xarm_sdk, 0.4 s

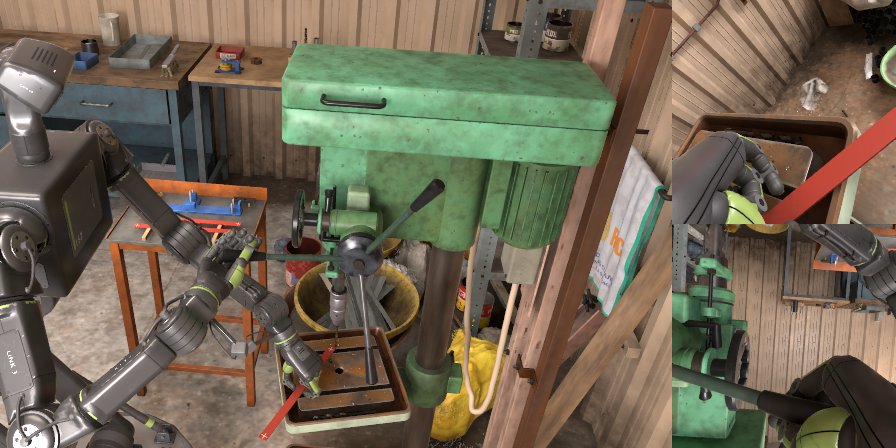R 473 -124 1196, 53 59 60, -23 79 -57, 0, tips 15 57 119, 22 59 125, 5 38 119, -12 49 120, -27 50 109. L 559 -31 695, -2 -1 -100, -85 52 1, 14, tips 19 -25 107, 18 -65 107, 7 -44 68, -9 -40 60, -21 -40 55. Base. Camera 634 -1088 1864, -1 84 -54, 100 4 4
right.set_servo_cartesian([473.3, -124.5, 1196.4, -43.3, 34.0, -11.4])
right.set_gripper_position(0)
right.move_thumb(15.0, 56.8, 118.6)
right.move_index(21.8, 58.6, 125.3)
right.move_middle(5.0, 38.3, 119.2)
right.move_ring(-11.8, 48.5, 120.2)
right.move_little(-26.8, 49.7, 108.8)
left.set_servo_cartesian([558.8, -31.2, 694.9, 179.4, -0.9, -121.4])
left.set_gripper_position(123)
left.move_thumb(18.7, -25.4, 106.7)
left.move_index(17.6, -65.0, 107.0)
left.move_middle(6.6, -43.6, 68.0)
left.move_ring(-9.3, -39.9, 60.2)
left.move_little(-21.3, -39.6, 54.8)
base.move(0.0, 0.0, 0.0)

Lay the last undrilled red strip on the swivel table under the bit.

right.set_servo_cartesian([475.0, -129.0, 1195.2, -43.8, 33.8, -11.6])
right.move_thumb(20.2, 71.9, 109.8)
right.move_index(19.9, 39.1, 117.3)
right.move_middle(5.0, 35.5, 117.2)
right.move_ring(-11.7, 48.4, 119.9)
right.move_little(-27.5, 49.7, 108.7)
left.set_servo_cartesian([559.3, -31.6, 695.6, 179.4, -0.9, -121.4])
left.set_gripper_position(115)
left.move_thumb(17.8, -26.8, 106.8)
left.move_index(17.0, -64.9, 107.9)
left.move_middle(6.6, -43.6, 69.6)
left.move_ring(-9.3, -39.9, 61.2)
left.move_little(-21.2, -39.5, 55.8)
base.move(-0.1, 0.0, 0.0)
